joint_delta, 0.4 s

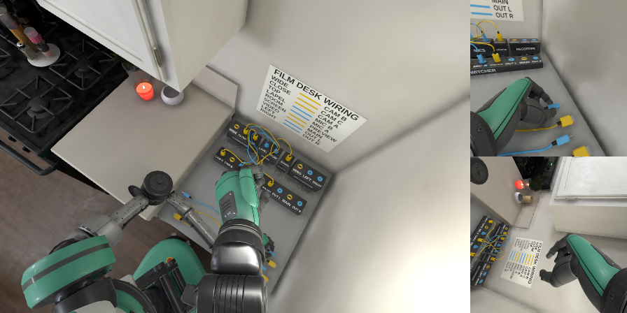R joints 112 -10 -29 68 54 -97 -43, 473 119 597, 74 2 -67, -3 100 0, 16, tips 15 25 124, 15 68 125, 7 44 74, -10 40 66, -21 39 59. L joints 68 27 -91 102 12 -62 133, 529 -65 37, 28 -60 -75, -91 -42 0, 0, tips 17 -37 124, 16 -58 126, 7 -45 63, -10 -41 57, -22 -41 51. Torso joints 289. Base. Camera 351 68 1028, 25 26 -93, 85 -52 8

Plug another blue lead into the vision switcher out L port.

R502500501498500500500499t500500500i500500500m500499499r500500500l499500500 L576515470512542506381501t502485495i502515495m500500500r500498499l501501500 T499 B500500500
